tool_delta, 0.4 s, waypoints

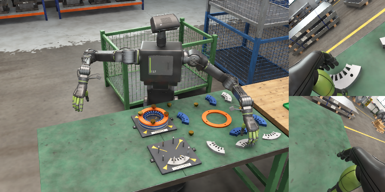R -403 1049 1578, 1 100 0, -25 0 -97, 96, tips 15 -12 123, 21 106 124, 4 106 125, -13 107 122, -28 104 102. L 599 1166 1372, -7 100 -4, -28 1 96, 64, tips 15 -7 125, 21 -86 125, 4 -86 125, -13 -87 121, -27 -89 109. Base. Camera 1217, -1 53 85, 100 1 0

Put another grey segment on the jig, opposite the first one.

R500500500500500500500 L496500528501501498501i500500500m500500500r500501500l500500500 B500500500
